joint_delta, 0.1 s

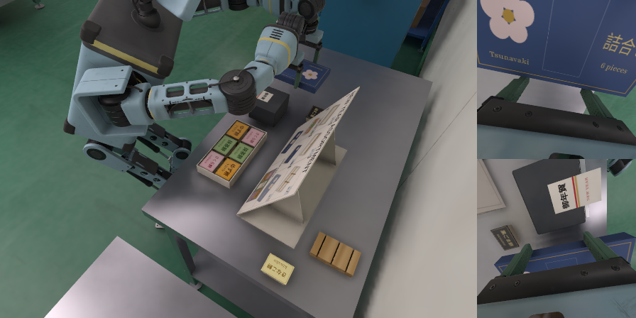R joints 126 3 -82 67 -88 99 7, 566 20 968, 0 0 -100, -84 55 0, 100. L joints 129 17 -88 57 93 -98 -82, 650 150 971, 1 2 -100, -84 55 0, 100. Torso joints 358. Base. Camera 416 -884 1677, -1 60 -80, 100 1 0

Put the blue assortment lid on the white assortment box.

R500497501496498495501500 L499498502503505499500499 B497497500
